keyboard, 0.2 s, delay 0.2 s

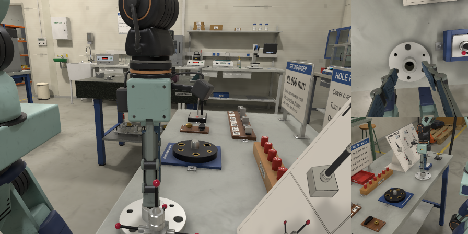R -35 221 377, 1 100 0, 2 0 -100, 60. Base. Camera 301, 0 26 96, 100 -2 0

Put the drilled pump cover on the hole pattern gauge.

> a1 f18
